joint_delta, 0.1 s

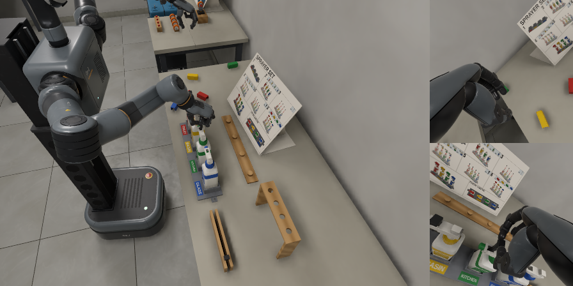R joints 90 84 -97 137 56 -60 82, 513 -160 992, -7 0 -100, 100 5 -7, 5, tips 17 30 107, 25 59 109, 6 45 64, -13 42 57. L joints 73 128 -76 126 99 -46 19, 474 469 1084, -1 1 -100, -100 0 1, 28, tips 17 -24 123, 26 -69 124, 6 -69 124, -13 -40 67. Torso joints 644. Base. Camera 505 -873 1720, 5 64 -76, 100 -8 0

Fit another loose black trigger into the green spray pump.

R464507487519401515551495t502505499i499494496m500500499r500501500 L500499500499499500500501t500500500i500500501r500500500 B500500500
